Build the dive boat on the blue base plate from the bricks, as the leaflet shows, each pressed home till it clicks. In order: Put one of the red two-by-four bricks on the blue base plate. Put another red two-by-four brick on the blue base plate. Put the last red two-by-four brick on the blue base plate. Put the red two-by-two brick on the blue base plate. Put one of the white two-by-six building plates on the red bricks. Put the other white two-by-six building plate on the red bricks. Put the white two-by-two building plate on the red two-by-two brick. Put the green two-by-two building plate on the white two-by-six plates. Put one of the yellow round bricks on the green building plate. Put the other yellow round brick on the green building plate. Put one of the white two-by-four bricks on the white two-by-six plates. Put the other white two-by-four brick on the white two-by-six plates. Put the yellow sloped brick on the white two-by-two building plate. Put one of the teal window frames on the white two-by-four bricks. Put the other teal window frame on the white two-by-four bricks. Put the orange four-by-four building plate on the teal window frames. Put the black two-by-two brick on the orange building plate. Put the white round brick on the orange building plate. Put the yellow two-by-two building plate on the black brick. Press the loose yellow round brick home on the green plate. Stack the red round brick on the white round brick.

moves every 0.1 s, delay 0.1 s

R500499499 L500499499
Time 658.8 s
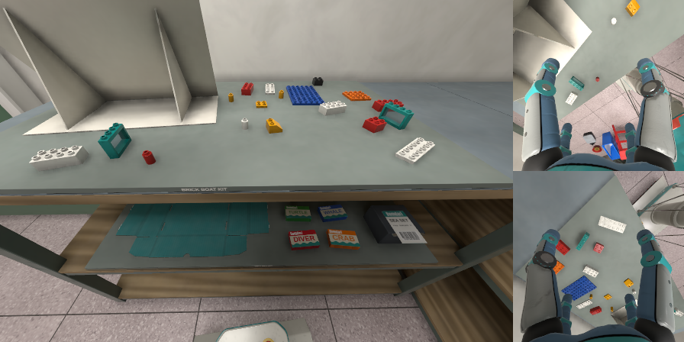C542 R577490332500600499401500487126t500427623i572500623m500572623r428500623e627448281 L464485320499600499599501512126t500573623i573500623m500427623r427500623e405448282 E493542

R500496499 L500496499
R500490499e500497501 L500490499e500493500
R500481499e500491501 L500482498e500484499
R500475499e500485501 L500475498e501479499
R500472498e499483501 L500472499e502477499
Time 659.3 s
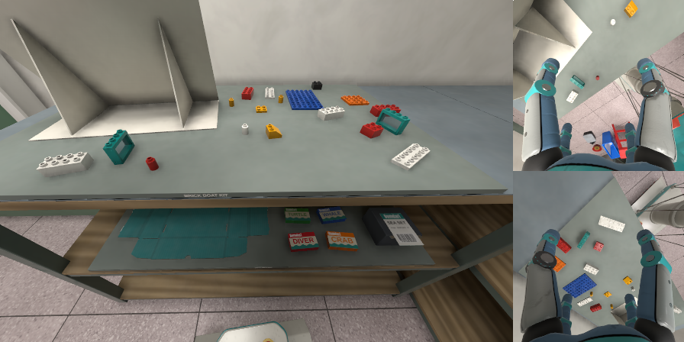C542 R577489332500600499401500487126t500427623i572500623m500572623r428500623e627451281 L464485320499600499599501512126t500573623i573500623m500427623r427500623e405449282 E493542

R500473499e499482501 L501473500e502477499
R500476499e499482500 L501476499e501478499
R500479499e500484500 L500478499e500480499
R500478499e500483500 L500478499e500480499
R500478499e500483500 L500478499e500480499
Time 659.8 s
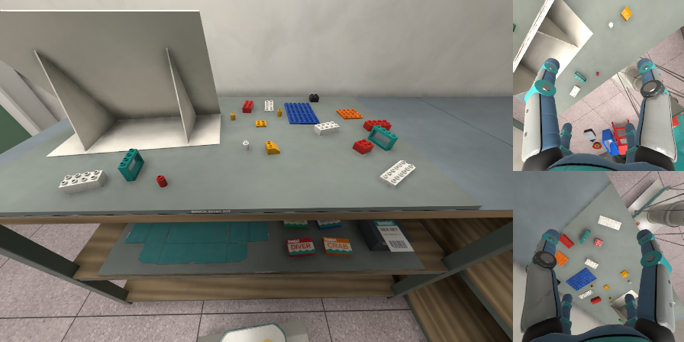C542 R577488332500600499401500487126t500427623i572500623m500572623r428500623e626452282 L464483320499600499599501512126t500573623i573500623m500427623r427500623e406448282 E493542

R500480499e500484501 L500480499e500481499
R500484499e500486501 L500483499e499483500
R500489499e501490500 L500490499e499488500
R500496499e500498501
Re500501500
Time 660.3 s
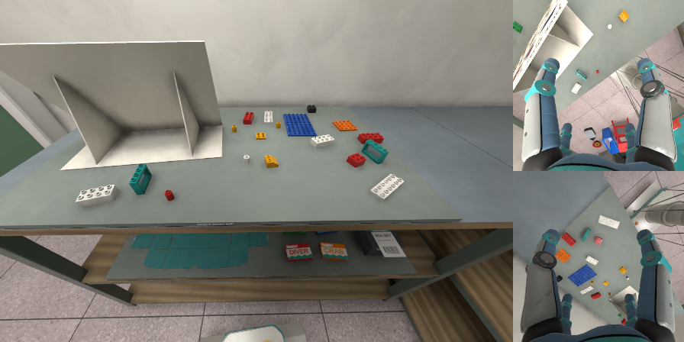C542 R577491333500600499401500487126t500427623i572500623m500572623r428500623e626455282 L464486320499600499599501512126t500573623i573500623m500427623r427500623e405449282 E493542

hold
hold
hold
E506501
E519502
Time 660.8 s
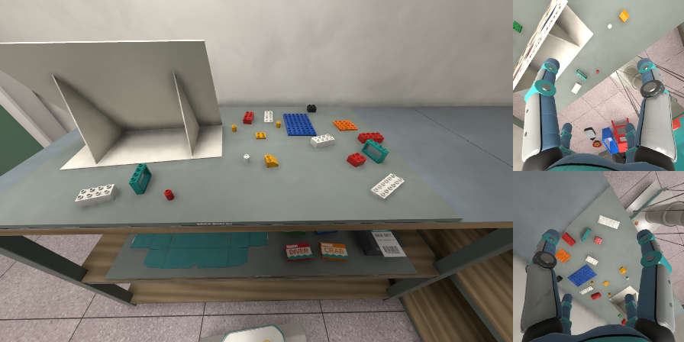C542 R577490332500600499401499487126t500427623i572500623m500572623r428500623e626455282 L464485320499600499599501512126t500573623i573500623m500427623r427500623e405449282 E493542

E530503
E528502
hold
hold
hold
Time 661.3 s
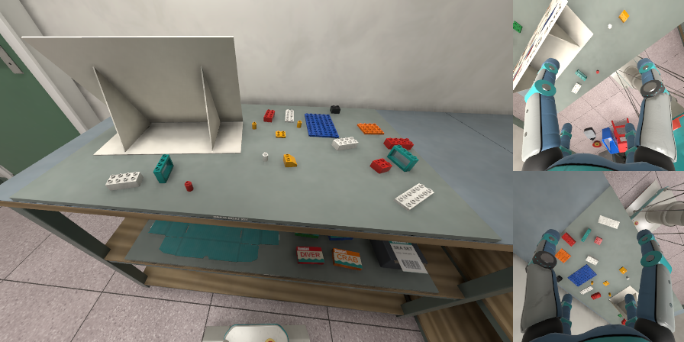C543 R589490323500600499400500499126t500427623i572500623m500572623r428500623e632454267 L475485324499600499600501500126t500573623i573500623m500427623r427500623e412449293 E500543

hold
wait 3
B500500498
B500500494
B499500488
B499500482
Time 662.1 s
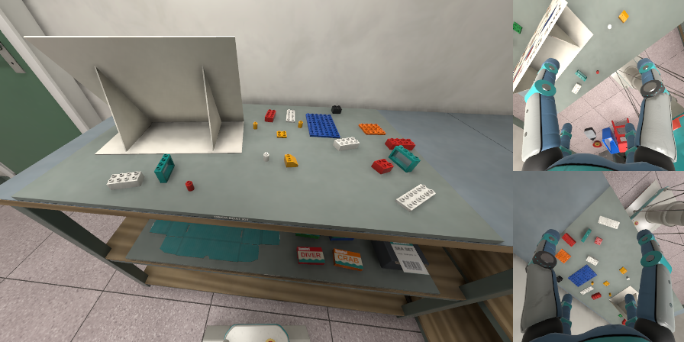C543 R589490323500600499400500499126t500427623i572500623m500572623r428500623e632454267 L476485324499600499600501500126t500573623i573500623m500427623r427500623e412449292 E500543

B499499477
R501498498 L501498499 B499498472
B498497467
B498496462
B498495457
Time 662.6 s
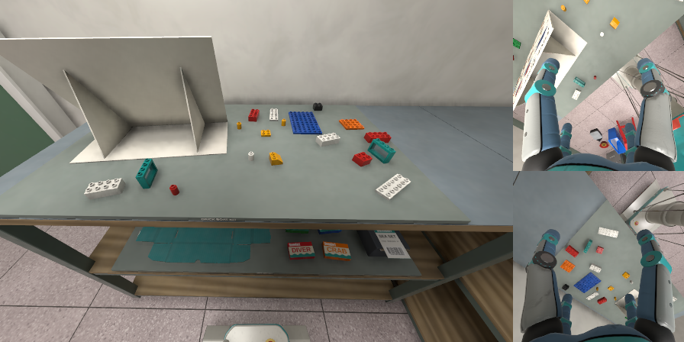C543 R589490323500600499400500499126t500427623i572500623m500572623r428500623e632454267 L476485324499600499600501500126t500573623i573500623m500427623r427500623e413449293 E500543

R501499499 B498494453
R501499500 B497492449
L501499500 B497490443
B497489438
R501499499 B497487434
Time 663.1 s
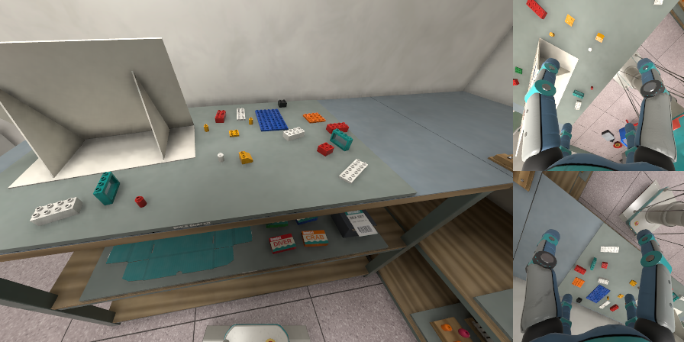C543 R589490323500600499400500499126t500427623i572500623m500572623r428500623e631454270 L476485324499600499600501500126t500573623i573500623m500427623r427500623e411449291 E500543

B497484431
B497482425
L501499500 B498480422
B498478417
B499476414
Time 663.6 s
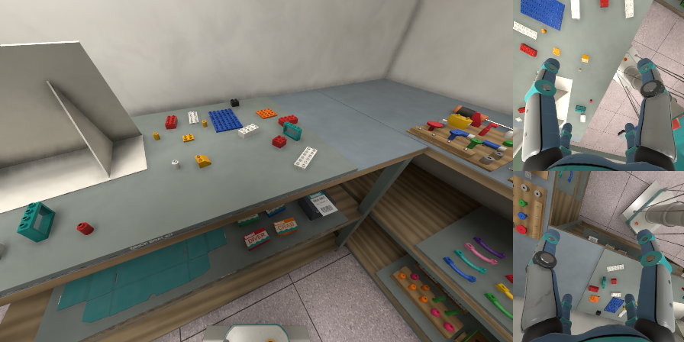C543 R590490322500600499400500499126t500427623i572500623m500572623r428500623e632454267 L476485324499600500600501500126t500573623i573500623m500427623r427500623e413449293 E500543

R500499500 B500473412
R501499499500501500500 B501471412
R501499500 B501468420
B500465425
B500462422
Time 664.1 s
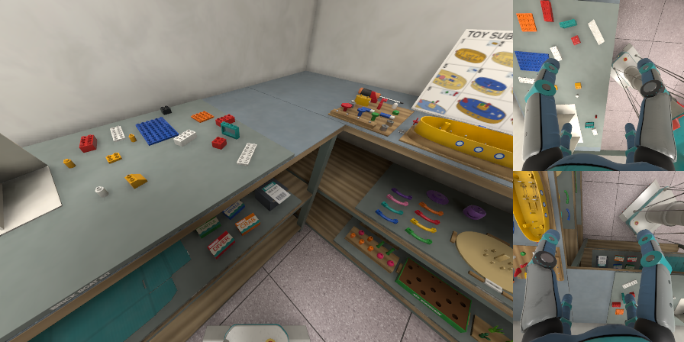C543 R590490322499600499400499500126t500427623i572500623m500572623r428500623e631454270 L476485324499600499600501500126t500573623i573500623m500427623r427500623e411449290 E500543

B499459419
B499457421
B499454423
L499499499 B499451420
B499447432
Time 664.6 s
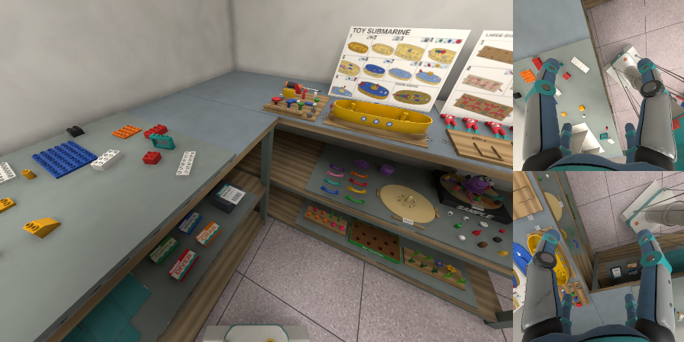C543 R590490322500600499400500500126t500427623i572500623m500572623r428500623e633454267 L476485324499600500600501500126t500573623i573500623m500427623r427500623e413449294 E500543

B498444437
B498441439
B497438442
R501500501 B497435444
B497433444
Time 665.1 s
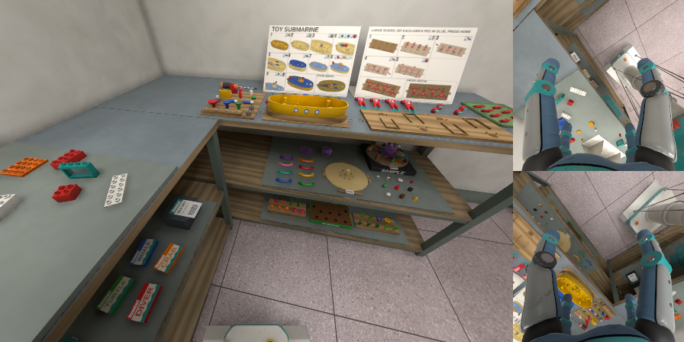C543 R590490322499600499400499500126t500427623i572500623m500572623r428500623e631454270 L476485324499600499600501500126t500573623i573500623m500427623r427500623e411449291 E500543

B497430446
B496427450
B496424454
B496422459
B496419462
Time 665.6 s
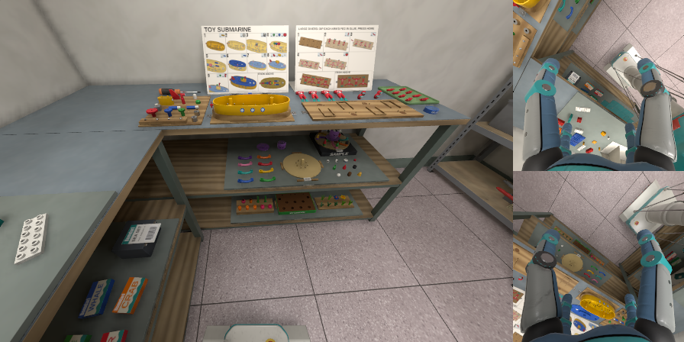C543 R590490323499600499400499500126t500427623i572500623m500572623r428500623e632454266 L477485324499600499600501500126t500573623i573500623m500427623r427500623e413449293 E500543

R499499500500499500500 B496417462
B496417440
R502496495 L502497495 B498417426
R505499498 B503415434
B508413466
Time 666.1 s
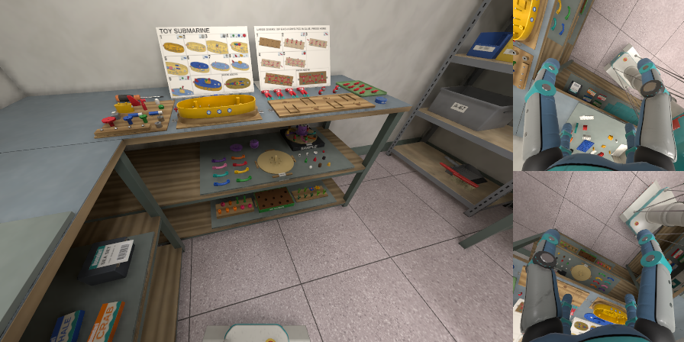C543 R590490322499600500400499499126t500427623i572500623m500572623r428500623e632454267 L477485324499600500600501500126t500573623i573500623m500427623r427500623e413449294 E500543

R496499503 B509413487
R494497500 B507412495
L500497496 B506411501
B505410505
B505409507
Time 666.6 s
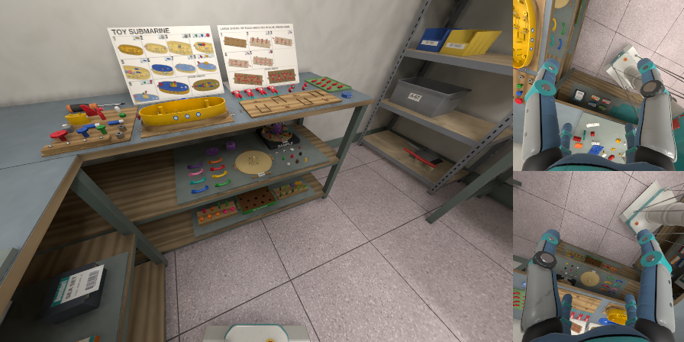C543 R590490323499600499400499499126t500427623i572500623m500572623r428500623e632454267 L477485324499600500600501500126t500573623i573500623m500427623r427500623e413449293 E500543

B504410504
B501410499
L502498498 B493411500
B481413490
B472414492
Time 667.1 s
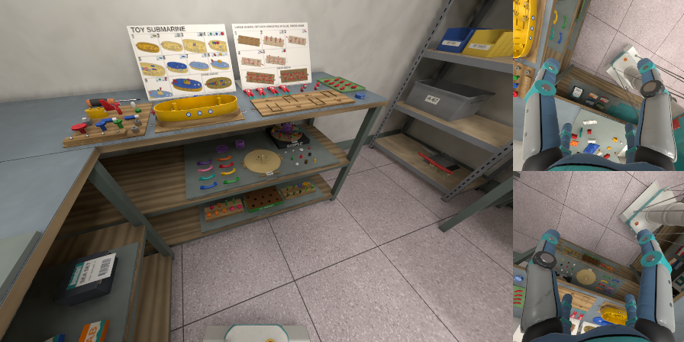C543 R590490323500600499400500499126t500427623i572500623m500572623r428500623e633454266 L476485324499600499600501500126t500573623i573500623m500427623r427500623e414448294 E500543

B462415498
B453416503
R499498498 B445418507
L499498497 B440420510
B435422512
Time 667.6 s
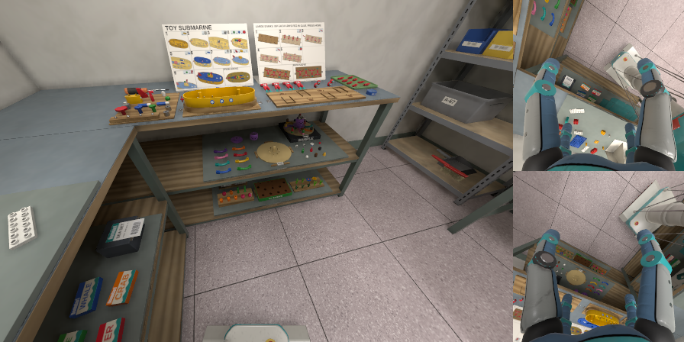C543 R590490323499600499400499499126t500427623i572500623m500572623r428500623e633454268 L476485324499600499600501500126t500573623i573500623m500427623r427500623e414449297 E500543

B433424513
B434427513
B436429512
B440431511
B446433508
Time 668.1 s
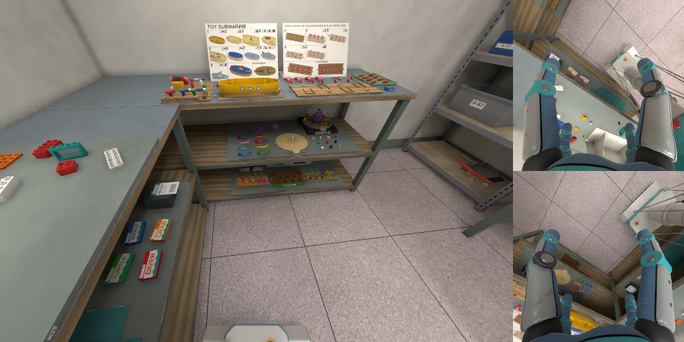C543 R590490323499600499400499499126t500427623i572500623m500572623r428500623e632454267 L476485324499600500600501500126t500573623i573500623m500427623r427500623e413449293 E500543

R499499501 B454435504
B463437500
B474438495
R501500501 B486439489
hold
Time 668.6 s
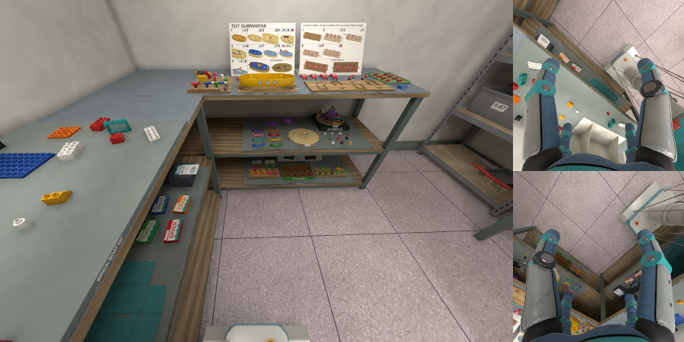C543 R589490323500600500400500499126t500427623i572500623m500572623r428500623e632454268 L476485324499600500600501500126t500573623i573500623m500427623r427500623e413449295 E500543

hold
hold
hold
R495498500
hold
